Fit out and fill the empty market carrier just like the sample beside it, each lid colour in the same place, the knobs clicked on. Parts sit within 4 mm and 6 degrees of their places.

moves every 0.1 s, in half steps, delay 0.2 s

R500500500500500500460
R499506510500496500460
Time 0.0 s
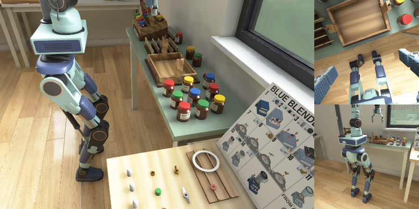C537 R497569514500600500520500402138e413471515

R499516524500490500460
R500534550500476500460
R500552576500458500460
R500562591500446500460
R500564591500440500460
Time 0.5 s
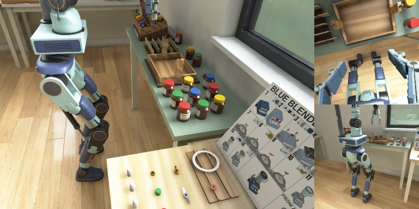C537 R496578527500600500543500410079e416471516

R499560585500438498460
R499558581502438498468
R499558579502436500500
R500558574500436500500
R500558574500436500500
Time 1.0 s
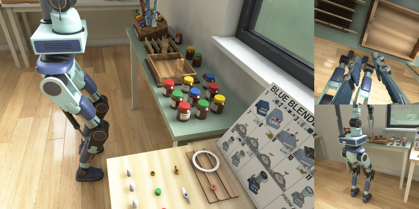C537 R496595549500600499586500448025e427475520

R500562576502436500500
R500568576502438498500
R500574574502440498500
R500578570502444500500
R500578556502454500500
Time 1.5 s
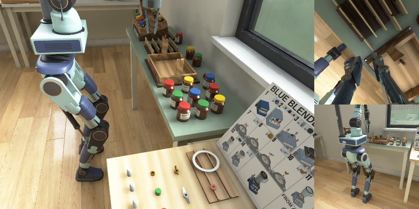C537 R496613569500600499600500505025e443483526

R500566538502466498500
R500546520502480498500
R501522506500492498500
R500508500
hold
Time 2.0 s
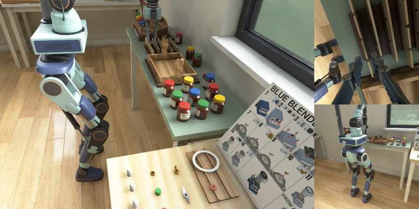C537 R496626577500600500596500527025e454492532

hold
R500502500
R498516500
R496530502
R498544502500500502500
R500548500
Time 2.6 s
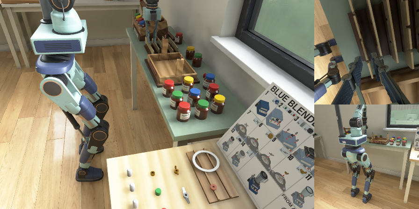C537 R495629577500600500596500527025e455493533

R500542500
R500528500
R500514500
hold
hold
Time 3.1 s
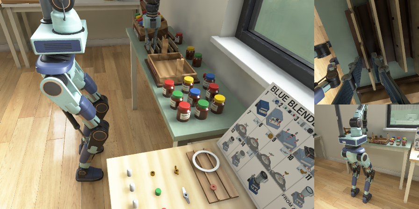C537 R495639577500600500596500527025e460499536

hold
R500500500500500500475
hold
hold
hold
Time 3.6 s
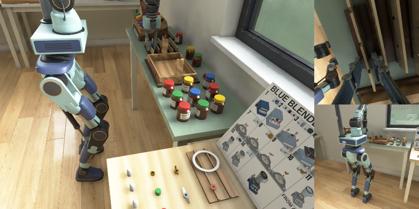C537 R495639577500600500596500527016e460499536

hold
hold
hold
hold
R500492500
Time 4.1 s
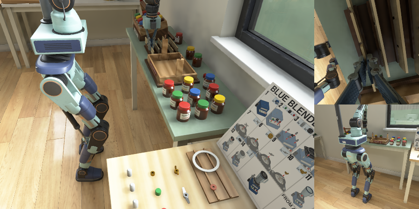C537 R495639577500600500596500527004e460499536

R500478500
R499458494
R496438486
R494432462502500500500
R494440428
R505458401502500502500
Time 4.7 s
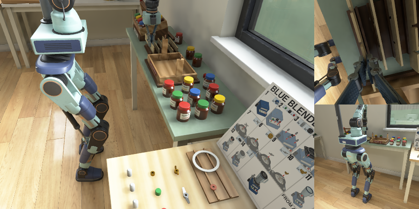C537 R495626573501600500596499527004e453491530

R520480391
R536494389502500504500
R546498390
R552500390
R555500395500498500500
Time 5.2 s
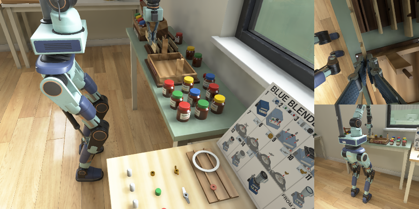C537 R502620545499600503596500527004e449486512

R557500395502498500500
R557500395
R549504402
R541508419
R530512440500500498500
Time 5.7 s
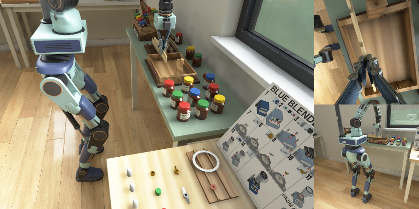C537 R516621517498600505596500528004e453492498

R517518468
R507518489
hold
hold
hold
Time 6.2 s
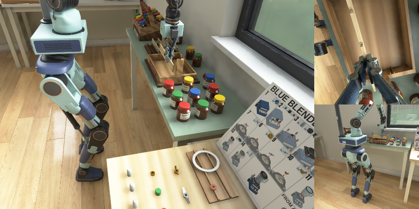C537 R521624508499600505596500528004e456496493

hold
R498502500
R496504500502502502500
R496510500
R498516502
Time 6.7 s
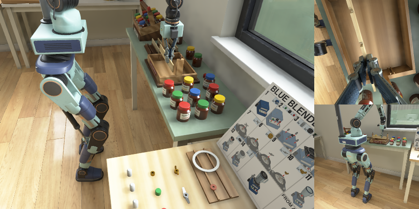C537 R520625509499600505596500527004e456496493

R500520502
R500518500
R502512496
R500508496
R502504496498500498500
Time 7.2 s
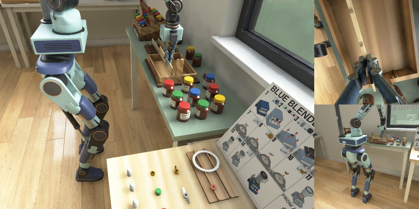C537 R520629509498600505596500527004e458498493

R500504498
R500502500496500498500
R500504500494500499500
R500506502494500499500
R500510502
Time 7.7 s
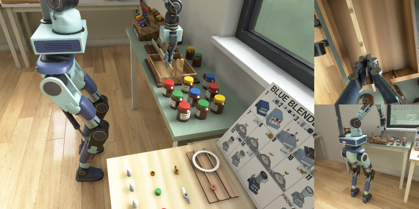C537 R520630508500600502596500527004e458498495

R500516502498500500500
R498522502
R498526502
R500528500
R500524500
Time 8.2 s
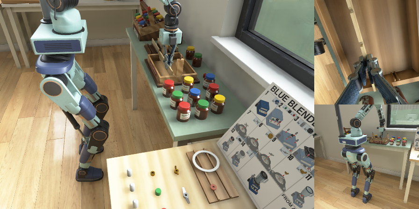C537 R520635509500600500596500527004e461500496

R500518500
R500508502500500498500
hold
hold
R500502500500500500519
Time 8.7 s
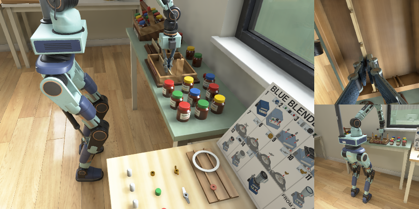C537 R520639509500600500596500527004e463502496

hold
hold
hold
R500496500
R500480500
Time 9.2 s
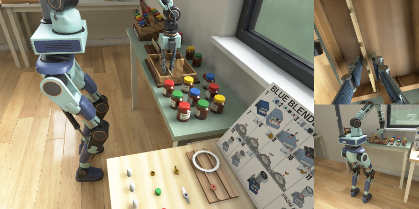C537 R520639509500600500596500527025e463502496

R500460502
R503438512
R507426529
R519434564
R529458597500500502500
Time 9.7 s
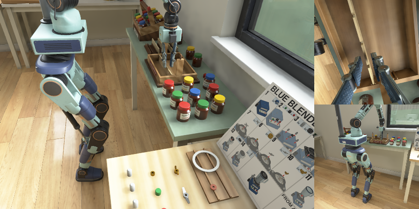C537 R521627512501600500596499527025e457496498

R537480619
R540494622
R542500624
R540500622
R532500621
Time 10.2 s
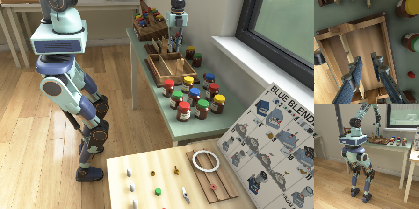C537 R531621545499600500596501527025e464500513

R520500623502500500500
R498500623
R475502617
R454510598
R449518570
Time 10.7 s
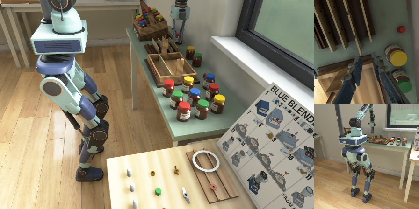C537 R532621575499600500596501527025e469508531

R464524538
R482524518
R494516505
hold
hold
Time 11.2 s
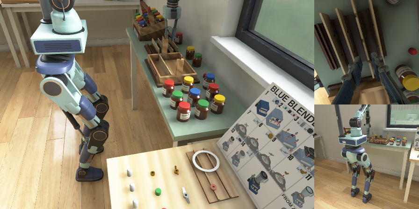C537 R524626585500600500596500527025e467508537

R502516498
R506532495
R506546497
R502548500
R500542500
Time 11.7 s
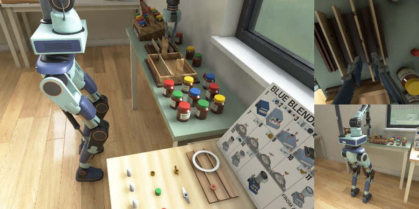C537 R524632585499600501596501527025e470511537

R500530500500500500500
R500514500
hold
hold
R500500500500500500475
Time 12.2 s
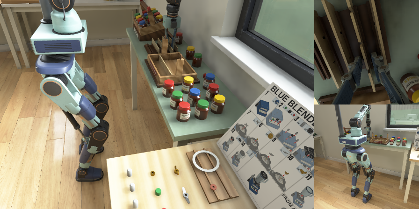C537 R524639585499600500596501527025e472515538

hold
hold
hold
hold
hold
R500496500
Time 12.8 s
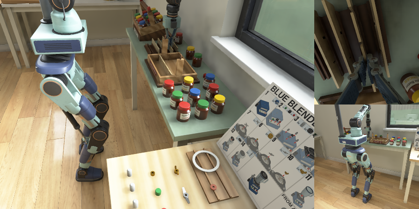C537 R524639585499600500596501527004e472515538

R500484500
R502468498
R505448491
R514434482
R529434456502500502500
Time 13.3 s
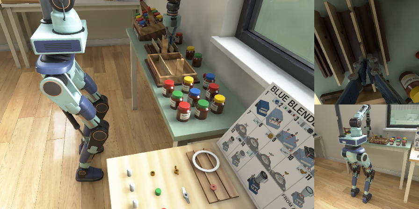C537 R525634584499600500596501527004e470511537

R542446427
R539468399
R528484388502500500500
R513496384502500500500e496486424
R505500383502500502500e492488424
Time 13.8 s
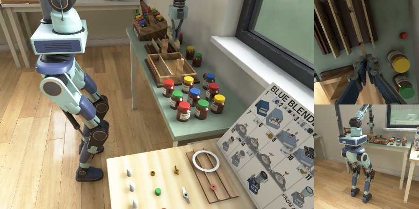C537 R533621566499600502596501527004e468506523

R502502377502500502500
R501500381502500502500
R499500383
R499500383
R501504397500500502500
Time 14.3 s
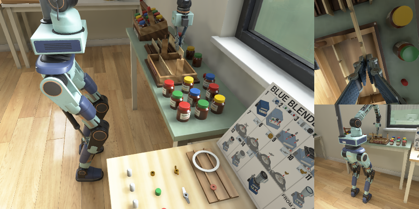C537 R534620531498600505596501527004e465503504

R501510417502500502500
R501518452
R500520478
R502512496
R500506500
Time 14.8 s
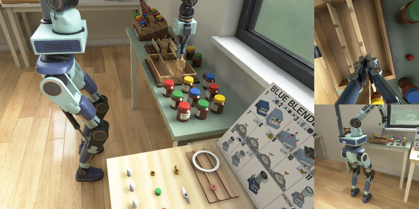C537 R535623513497600506596501527004e464505495

hold
hold
R500502500500500498500
R500506500
R500512500
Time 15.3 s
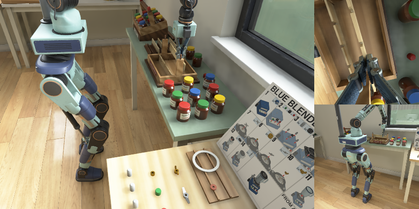C537 R535624513497600506596501527004e464505495

R500516500
R500518500
R500518498
R502512498
R502506498
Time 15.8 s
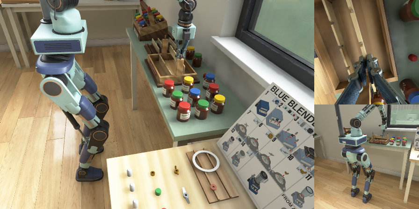C537 R535628513498600505596500527004e466507495

R502504496500500498500
R502504496498500498500
R500504498496502498500
R500504500494502499500
R498506502494500499500
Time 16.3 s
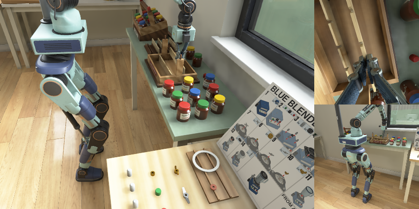C537 R535630512499600504596500527004e466507495

R498510502
R500516502
R500522502
R500526502
R500528502
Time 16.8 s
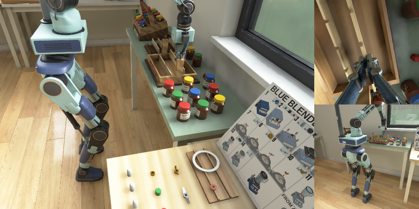C537 R535633512500600501596500527004e468508497

R500524502
R500516502
R500508500
hold
R500502500500500500500
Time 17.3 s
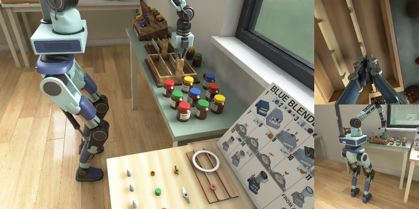C537 R535639513500600501596500527004e470511497

hold
R500502500500500500519
hold
hold
hold
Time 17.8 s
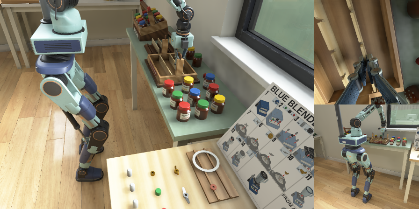C537 R535639513500600501596500527017e470511498

R500496500
R500480500
R498462502
R498442516
R496436537
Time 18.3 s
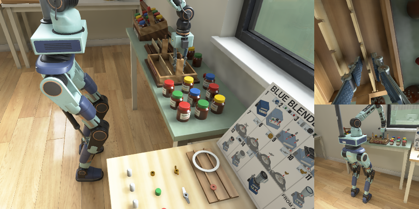C537 R535636513500600501596500527025e468508498

R496452575
R494476607
R494494625
R496498629
R496500629
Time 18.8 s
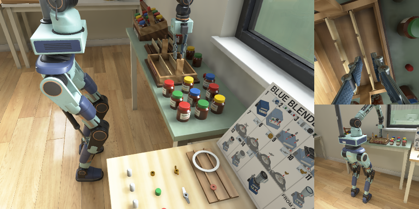C537 R533625531500600501596500527025e466503509

R494500631
R490500630
R480500629
R461500623
R442500609
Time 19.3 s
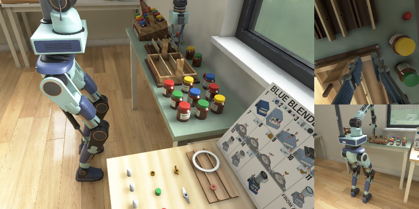C537 R531625566500600500596500527025e469507528

R427500585
R424502561
R444506536
R468510518
R489508505
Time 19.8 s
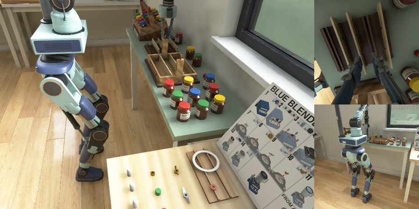C537 R513625590500600500596500527025e463503539

R496504500500500502500
hold
hold
R504514500
R506530497
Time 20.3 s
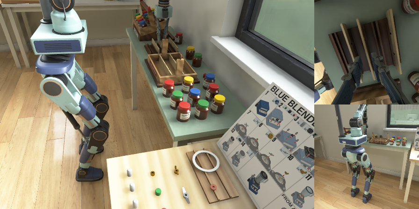C537 R512627591500600500596500527025e463503540

R504546498
R502548500
R500540502
R500528502
R500514500
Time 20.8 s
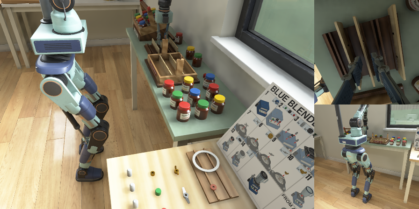C537 R512636591499600500596501527025e467509542

hold
hold
hold
R500500500500500500475
hold
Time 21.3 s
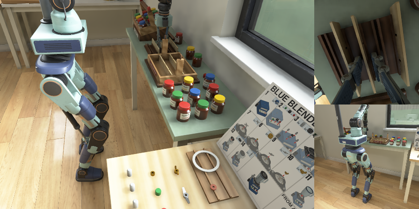C537 R512639591499600500596500527025e467510542

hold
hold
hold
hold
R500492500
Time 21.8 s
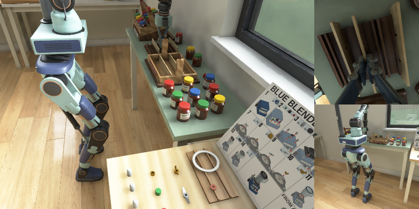C537 R512639591499600500596500527004e467510542

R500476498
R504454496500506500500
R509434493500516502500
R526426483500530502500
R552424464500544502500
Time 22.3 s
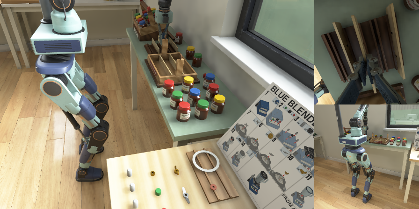C537 R514628589499600501598501519005e465505540

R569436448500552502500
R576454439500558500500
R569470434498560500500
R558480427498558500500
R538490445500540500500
